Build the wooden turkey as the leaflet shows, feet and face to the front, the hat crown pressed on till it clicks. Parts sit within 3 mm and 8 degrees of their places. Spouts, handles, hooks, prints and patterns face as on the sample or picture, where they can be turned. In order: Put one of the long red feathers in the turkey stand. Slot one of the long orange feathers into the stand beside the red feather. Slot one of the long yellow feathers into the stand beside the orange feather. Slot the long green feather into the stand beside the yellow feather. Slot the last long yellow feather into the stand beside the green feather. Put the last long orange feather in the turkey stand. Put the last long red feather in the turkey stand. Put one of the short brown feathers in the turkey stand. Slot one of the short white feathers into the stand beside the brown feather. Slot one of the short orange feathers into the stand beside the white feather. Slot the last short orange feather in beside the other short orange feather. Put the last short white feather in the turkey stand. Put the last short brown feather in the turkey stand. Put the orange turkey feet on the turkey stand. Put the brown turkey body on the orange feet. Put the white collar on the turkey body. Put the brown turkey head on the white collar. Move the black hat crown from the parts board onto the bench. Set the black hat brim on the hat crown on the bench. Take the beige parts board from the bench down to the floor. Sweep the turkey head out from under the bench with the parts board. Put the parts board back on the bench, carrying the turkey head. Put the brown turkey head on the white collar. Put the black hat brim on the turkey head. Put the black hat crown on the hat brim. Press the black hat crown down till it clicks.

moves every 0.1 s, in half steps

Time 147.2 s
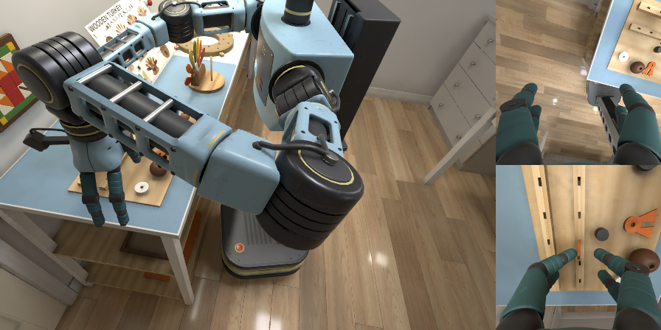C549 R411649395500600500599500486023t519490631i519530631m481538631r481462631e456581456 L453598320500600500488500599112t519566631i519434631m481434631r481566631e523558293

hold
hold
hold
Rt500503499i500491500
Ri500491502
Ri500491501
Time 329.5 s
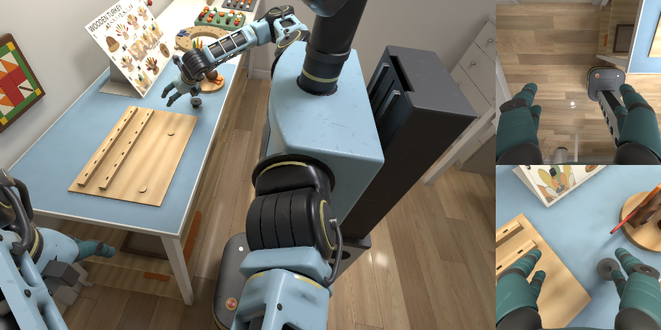C549 R448651465463583542575500566104t518440631i519560631m481559631r481440631e531587477 L451598275500600500514500599112t519566631i519434631m481434631r481566631e504570226

R427504406477542484500
R429510407476542485500
R428516409473542486500
R428518409472542488500
R428518409472542490500
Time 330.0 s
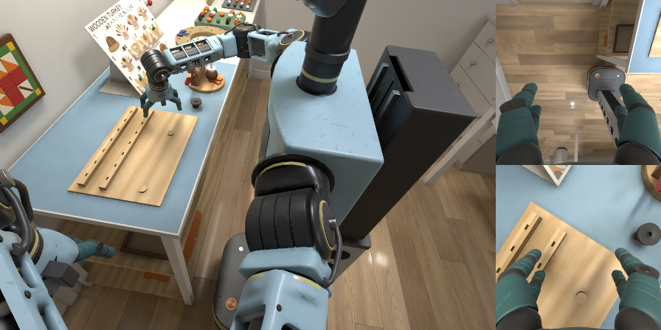C549 R433653446486593534592499539104t518440631i519560632m481560631r481440631e506597466 L451598275500600500514500599112t519566631i519434631m481434631r481566631e504570226

R430516409473542493500
R429512411472542495500
R428508413471542496500
R428502413470542498500
R427494415470542500500
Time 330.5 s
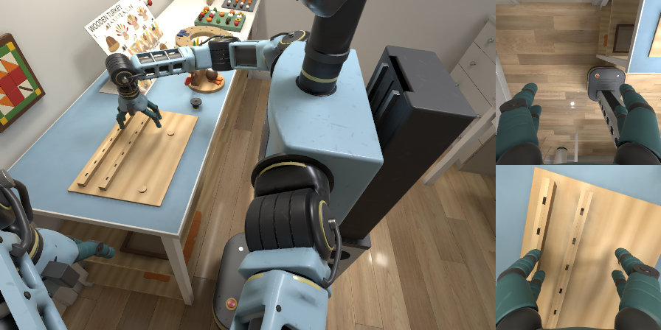C549 R419656428499598517599499511104t518440631i519560632m481560631r481440631e489601450 L451598275500600500514500599112t519566631i519434631m481434631r481566631e504570226

R428490418471542501500
R437494428475536502500
R449500441480530502500
R467502464
R484502482492510503500
